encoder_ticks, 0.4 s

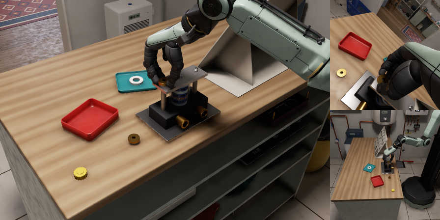R joints -10 10 102 -9 -77 14, 631 83 147, -1 0 -100, 100 -8 -1, 19, tips 20 37 148, 31 74 149, 8 75 149, -13 50 69. Torso joints 834. Camera 208 685 628, 45 -64 -62, -81 -58 2
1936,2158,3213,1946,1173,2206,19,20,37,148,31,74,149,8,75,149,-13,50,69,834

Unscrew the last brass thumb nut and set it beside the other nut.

2029,2178,3186,2210,1167,1795,4,22,64,138,29,61,145,8,61,143,-14,52,67,835
